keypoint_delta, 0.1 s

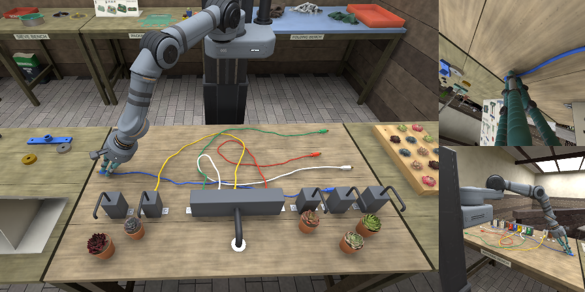R -437 698 535, -58 82 2, 82 58 -3, 14. Base. Camera 719, 0 72 69, 100 0 0

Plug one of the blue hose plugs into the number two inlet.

R501500500511508499489492500 B500500500
